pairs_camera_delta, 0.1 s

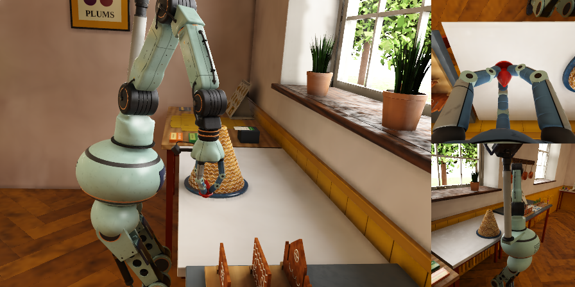R -28 130 1036, -5 96 27, 42 -23 88, 13, tips 0 -13 147, 14 8 146, -13 7 146. Base. Camera 1359, 5 -96 -28

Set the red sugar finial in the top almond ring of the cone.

position x=+7 y=-39 z=+38 rotation rx=+0.5 ry=-0.1 rz=+0.1 grip=-13 thumb thumb_x=+0 thumb_y=+9 thumb_z=-4 index index_x=-11 index_y=-7 index_z=-6 middle middle_x=+11 middle_y=-6 middle_z=-6 | base forward=+0 left=+0 turn_left=+0.0
